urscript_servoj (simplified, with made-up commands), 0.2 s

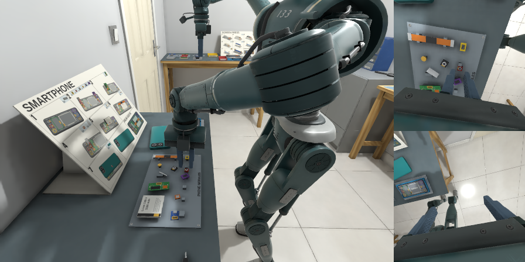R joints -22 124 30 122 119 -77 44, 360 -289 1131, 0 0 -100, 0 -100 0, 110. L joints 87 56 -113 114 -103 67 -33, 392 244 891, 1 0 -100, -100 7 -1, 21. Torso joints 462. Base. Camera 347 716 1280, 3 -86 -50, -100 -3 0
right: servoj([-0.3911, 2.1621, 0.5253, 2.1265, 2.0701, -1.3438, 0.7664])
right: rq_move(0)
left: servoj([1.5171, 0.9731, -1.9769, 1.9821, -1.7989, 1.1665, -0.5760])
left: rq_move(207)
set_torso([0.462])
set_base([0.000, 0.000, 0.0000])

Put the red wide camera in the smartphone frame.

right: servoj([-0.3920, 2.1628, 0.5256, 2.1255, 2.0704, -1.3435, 0.7660])
left: servoj([1.4944, 0.9606, -1.9804, 1.9561, -1.8020, 1.1495, -0.5852])
